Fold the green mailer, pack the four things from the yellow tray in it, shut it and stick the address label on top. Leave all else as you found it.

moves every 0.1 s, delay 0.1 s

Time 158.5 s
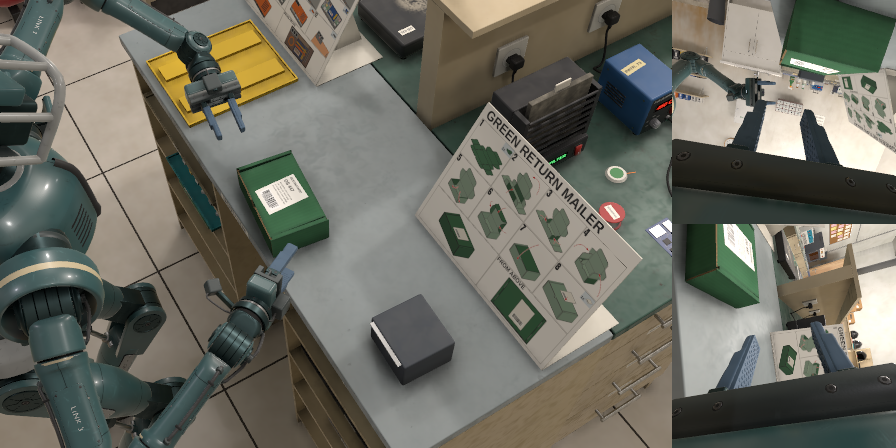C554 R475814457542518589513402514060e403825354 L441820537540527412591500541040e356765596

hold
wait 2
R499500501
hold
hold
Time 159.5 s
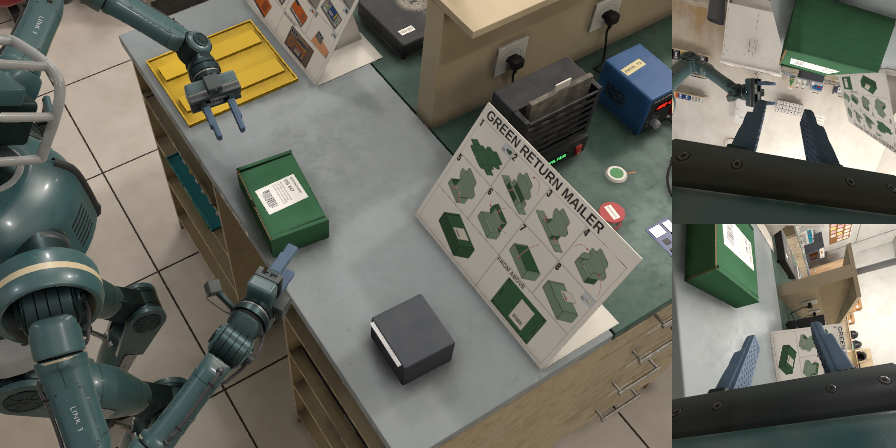C554 R475814457542518589513402514060e403825354 L441820537540527412591500541040e356765596

hold
hold
hold
hold
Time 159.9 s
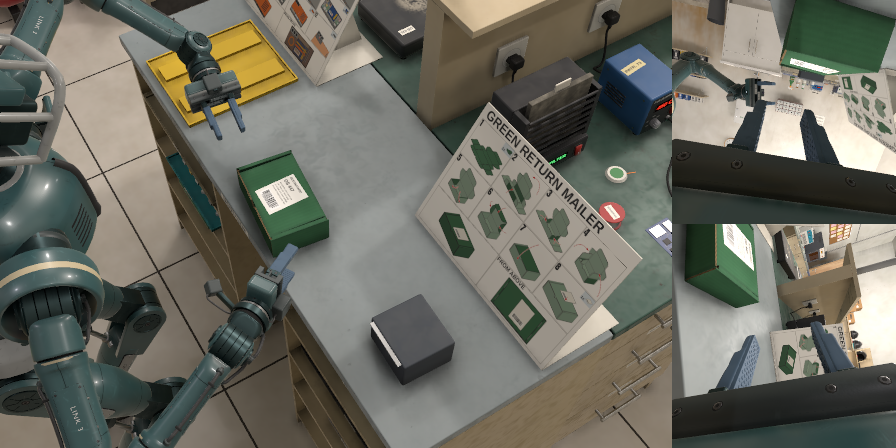C554 R475814457542518589514402514060e403825354 L441820537540527412591500541040e356765596

done
